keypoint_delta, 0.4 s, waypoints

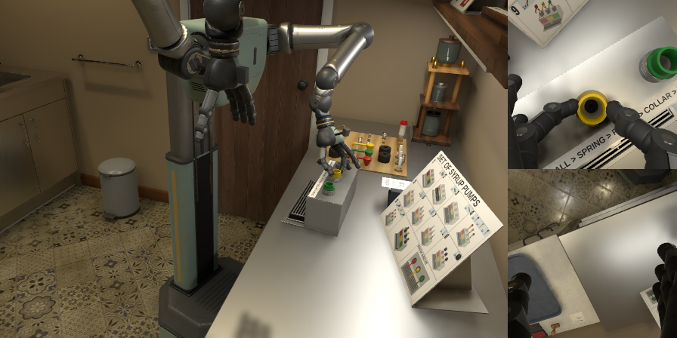R -54 307 825, 0 100 0, 57 0 82, 126, tips 0 -75 145, 23 74 147, 0 74 147, -23 74 147. L 298 607 1237, 26 87 -42, -85 0 -52, 25, tips 0 22 144, 23 -78 145, 0 -20 146, -23 -78 145. Base. Camera 1626, 2 44 90, 100 -3 0

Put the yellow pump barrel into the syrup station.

R500500500500500500500500500 L500497499497501498504501503t500501500i500500500m500499500r500500500 B500500500
